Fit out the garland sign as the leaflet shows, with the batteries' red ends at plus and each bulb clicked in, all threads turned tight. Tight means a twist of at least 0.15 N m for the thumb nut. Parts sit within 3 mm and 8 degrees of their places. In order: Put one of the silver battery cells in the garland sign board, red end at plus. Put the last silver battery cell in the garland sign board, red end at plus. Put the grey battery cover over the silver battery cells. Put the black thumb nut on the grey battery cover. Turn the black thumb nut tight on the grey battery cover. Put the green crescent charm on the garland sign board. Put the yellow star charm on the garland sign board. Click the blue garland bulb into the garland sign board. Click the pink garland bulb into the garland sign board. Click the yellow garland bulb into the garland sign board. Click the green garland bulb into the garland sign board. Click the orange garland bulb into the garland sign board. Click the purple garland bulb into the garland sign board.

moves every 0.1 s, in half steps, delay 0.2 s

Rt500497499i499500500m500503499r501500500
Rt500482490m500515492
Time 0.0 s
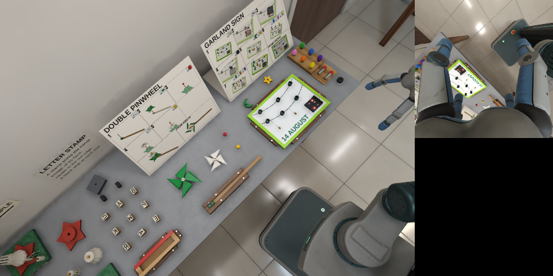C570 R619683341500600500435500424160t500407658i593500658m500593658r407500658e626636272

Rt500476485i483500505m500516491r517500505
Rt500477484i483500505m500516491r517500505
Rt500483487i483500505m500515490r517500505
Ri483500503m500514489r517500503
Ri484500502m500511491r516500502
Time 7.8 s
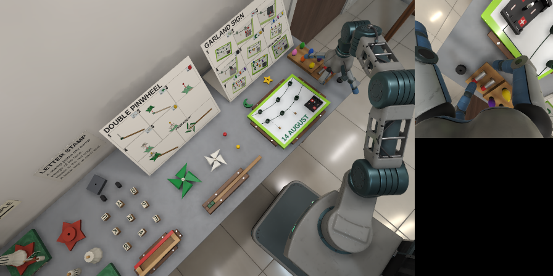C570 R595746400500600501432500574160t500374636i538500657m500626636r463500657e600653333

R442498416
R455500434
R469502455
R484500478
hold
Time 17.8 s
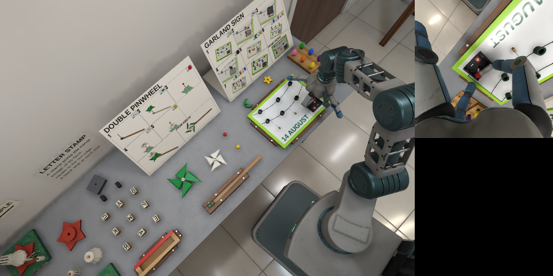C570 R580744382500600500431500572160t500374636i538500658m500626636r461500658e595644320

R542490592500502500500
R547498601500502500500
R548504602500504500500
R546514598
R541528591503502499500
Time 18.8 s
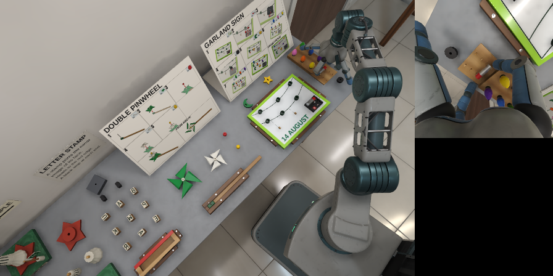C570 R597751420500600500433500574160t500374636i539500658m500626636r461500658e597670350

hold
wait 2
Ri498500501r502500501
hold
Ri498500501r502500501
Ri496500500r504500500
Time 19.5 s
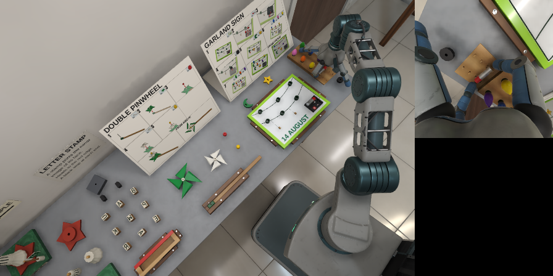C570 R597754420500600500433500574160t500374636i538500658m500626636r462500658e597670350

Ri496500500
Ri496500499r504500499
Ri495500499r504500499
Rr504500499
Ri496500499
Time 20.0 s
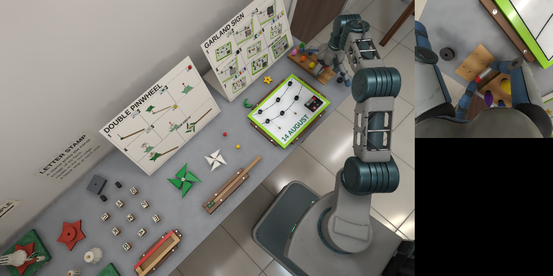C570 R597754420500600500433500574160t500374636i533500658m500626636r467500658e597670350

Ri495500499r504500500
hold
hold
R500490500i494500498r506500498
R500478500500504500500
R500464500500518500500
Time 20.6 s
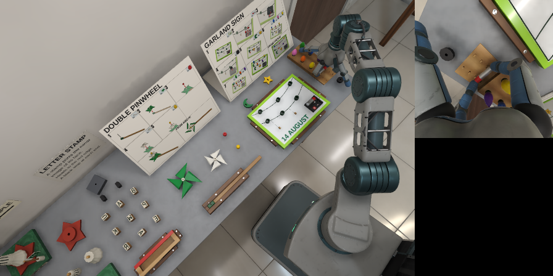C570 R597753420500600500433500574160t500374636i532500658m500626636r467500659e597670349

R498456495500538500500
R495446484500568500500e499470479
R491442470500592500500
R488450458500604500500
R483464451499608502500
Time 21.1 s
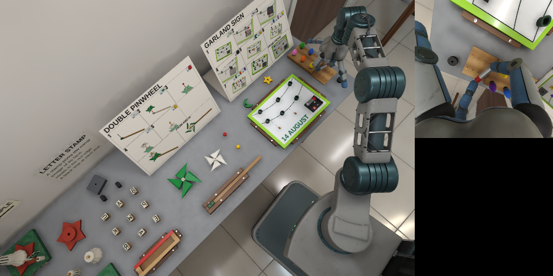C570 R596739415500600501486499599160t500374636i532500658m500626636r467500659e596663345

R483478446499610502500
R485488442499612502500
R485494442497612501500
R482498443497610501500
R482500443498610499500e487468455
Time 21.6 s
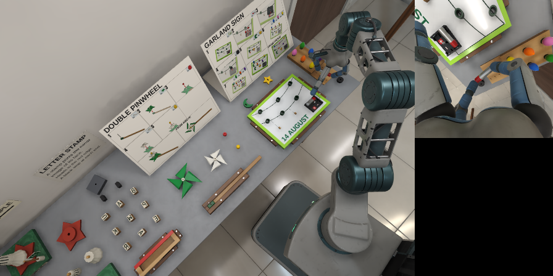C570 R591735400500600500578500562160t500374636i532500658m500626636r467500659e592649332

R483500442500610500500
R484500440500610500500
R480504438499608502500
R480514435499606502500
R483524437498598499500
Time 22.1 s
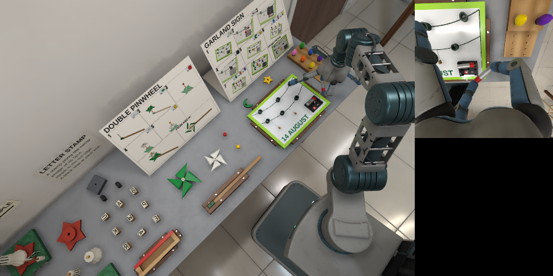C570 R587735386500600501597500474160t500374636i532500658m500626636r467500659e588641319

R486532452498570499500
R492534473500538500500
R497522489499516502500
R499508497
hold
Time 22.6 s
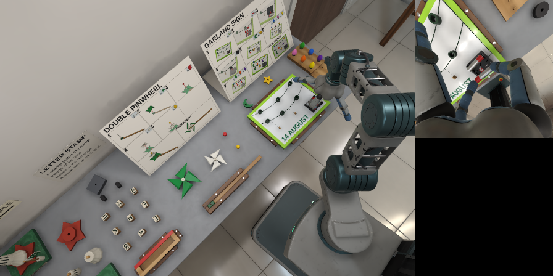C570 R584743375500600500568501426160t500374636i532500658m500626636r467500659e584639313

hold
R502508501500496500500
R502518501500494500500
R502522501
R500520500
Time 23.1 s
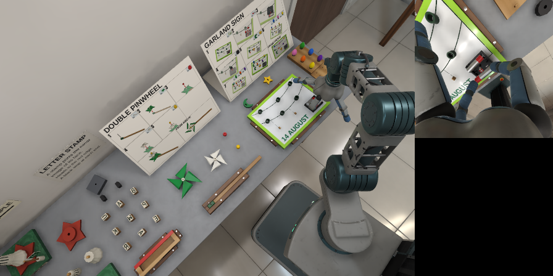C570 R584745375500600500569500428160t500374636i532500658m500626636r467500659e584640315

R500518500
R500514500
R500508500
hold
Ri496500499r503500499
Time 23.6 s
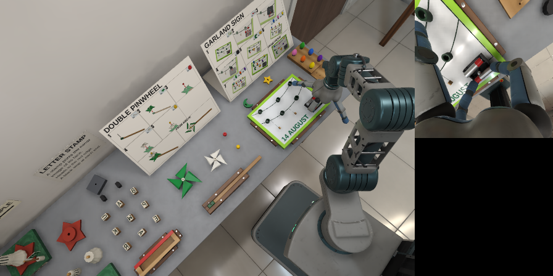C570 R585749375499600500570501428160t500374636i532500658m500626636r467500658e584641317

hold
Ri502500500r497500500
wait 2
Ri502500500r497500500
hold
Ri502500500r497500500
Ri502500500r499500500
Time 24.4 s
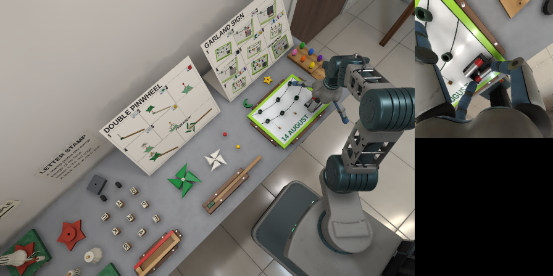C570 R584749375500600500570500428160t500374636i534500658m500626636r463500658e584641317

Ri503500500
Rr501500500
Ri503500500
hold
Rr499500500
hold
R500498500
R500488500
R498474499
R493462496r500500499
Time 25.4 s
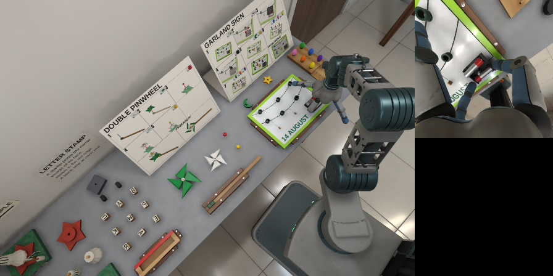C570 R584747375500600500570500428160t500374636i538500658m500626636r462500658e584641317

R485458494
R474470493
R469488491r499500500
R479498493
hold
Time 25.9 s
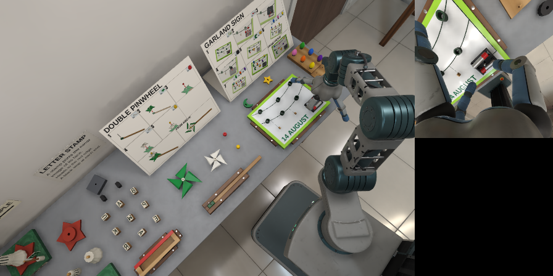C570 R579740374500600500570501428160t500374636i538500658m500626636r462500658e581639311

R500500500
hold
R499502502
R501510516
R502518530500502500500
R504530531
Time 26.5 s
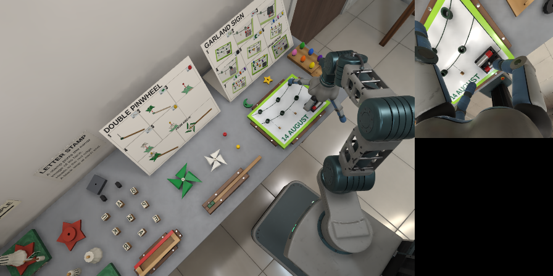C570 R579740374500600500570500428160t500374636i538500658m500626636r461500658e581639312

R503534524501502498500
R504526518501502498500
R507514513
R509504509e514504507
R509500505e514502503
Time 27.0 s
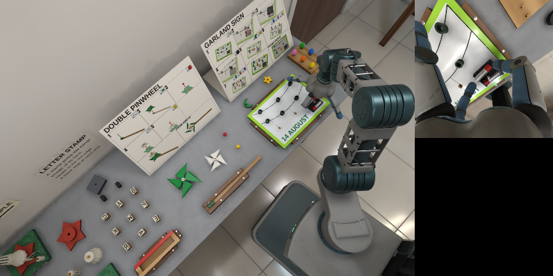C570 R579748381500600500569499427160t500374636i538500658m500626636r461500658e581642321

R505500503e504500500
hold
R496500498
R496498495
hold
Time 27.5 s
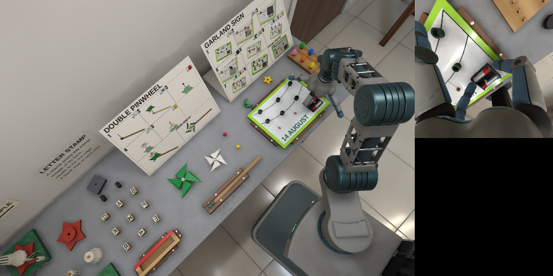C570 R581748382500600500569500427160t500374636i538500658m500626636r461500658e582643321

hold
hold
R500488500
R498474499
R493460496
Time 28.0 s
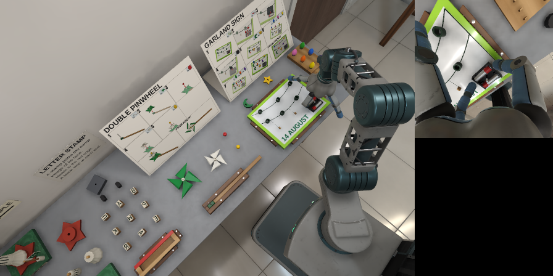C570 R580747381500600500569500427160t500374636i538500658m500626636r461500658e582642321

R485456494
R473470491
R470488489
R479498493
hold
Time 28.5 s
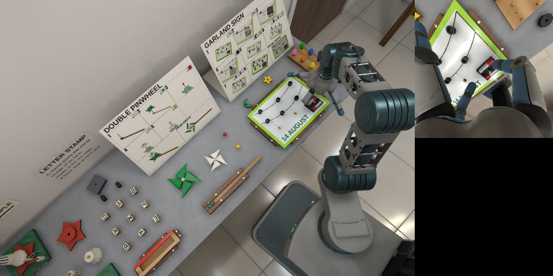C570 R576739379500600500569500427160t500374636i538500658m500626636r461500658e580640315

hold
hold
R503476506500482500500t500538521i511500500m500456522r489500500
R509452521500458500500t500545522
R522446550500428500500m500463515
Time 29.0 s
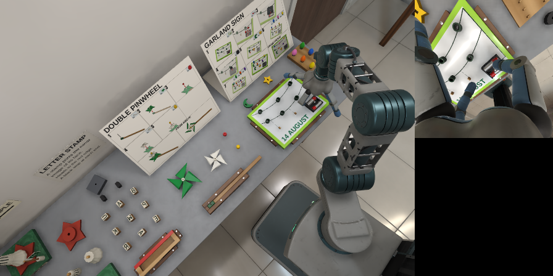C570 R574737379500600500572500431160t500382643i540500658m500618642r459500658e580640315

R534454577499404502500t500519503m500479504
R543468595499396502500t500513501m500486501
R545482596500400500500t500512500m500487501
R535492579500430500500t500511500m500488500
R527498557500464500500t500511500m500489500
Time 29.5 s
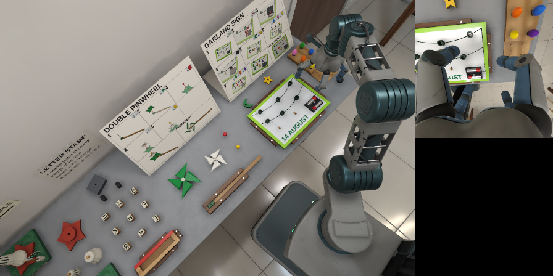C570 R583726399500600500600500507128t500427658i549500658m500574658r450500658e586647329

R514500530t500511500m500489500
R506502510503498499500t500511500m500489500
Rt500511500m500489500
Rt500505500m500489500
Rt500505500m500495500
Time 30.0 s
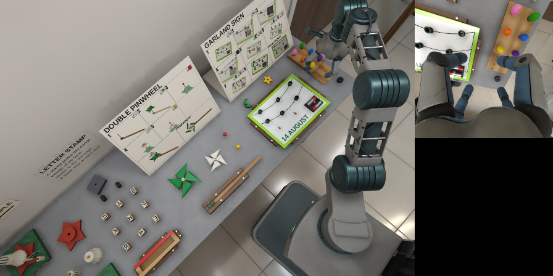C570 R587726407500600500597500523094t500445658i549500658m500557658r450500658e588651335

Rt500504500m500495500
Rt500504499i495500499m500496499r505500499 B500500505
Rt500501500i500500499m500498500r501500500 B500500514
Rm500499500 B500500525
R496500500r498500500 B500500534
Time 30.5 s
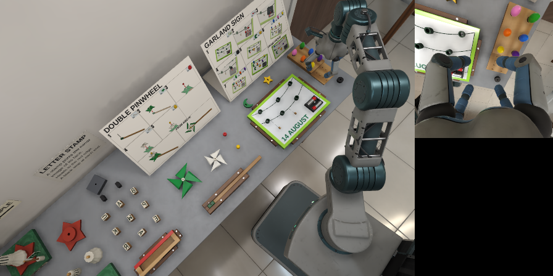C570 R584726407500600500597500524080t500451657i547500657m500549657r452500657e586651335

B500500542
B500500550
R498498499 B500500557
B500500564
B500500569
